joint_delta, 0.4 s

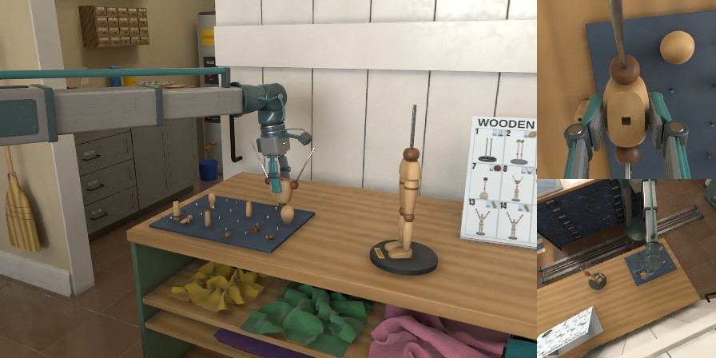R joints 23 87 192 193 -8 -84 -109, 828 -358 87, 0 -15 -99, -100 5 -1, 38. Torso joints 703. Base. Camera -230 -880 474, 84 45 -30, 46 -89 -2

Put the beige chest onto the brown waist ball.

R557551509509502437576462 B500500500
